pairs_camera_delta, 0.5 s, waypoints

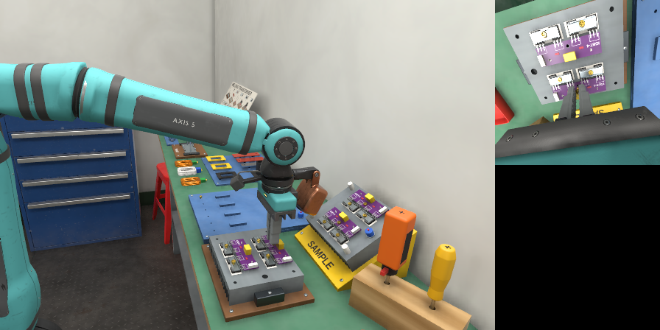R 57 161 767, -4 93 36, -30 -35 89, 8. Base. Camera 497, 3 -93 -36

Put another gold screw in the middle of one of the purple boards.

position x=-1 y=+2 z=+2 rotation rx=-0.1 ry=+0.0 rz=+0.0 grip=-8 | base forward=+0 left=+0 turn_left=+0.0
